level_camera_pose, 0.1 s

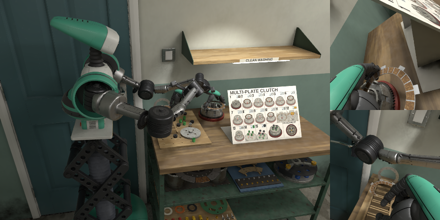R 34 587 1232, -44 89 13, -9 -18 98, 5, tips 15 33 124, 16 61 126, 6 43 74, -10 40 66, -21 40 59. L 299 676 1408, 3 100 5, -89 5 -45, 96, tips 15 20 118, 21 -117 118, 4 -111 123, -13 -117 116, -28 -106 101. Base. Camera 801, 0 44 90, 100 0 0
R508647558456589513491482598005t500500500i500500500m500500500r500500500l500500500 L575669602503600505411505455096t500500500i500500500m500500500r500500500l500500500 B500500500

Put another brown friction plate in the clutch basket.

Rt501499500m500500499r500500499l500500499 L576669613503600504411505455096t499496501i500505502m500501500r501505502
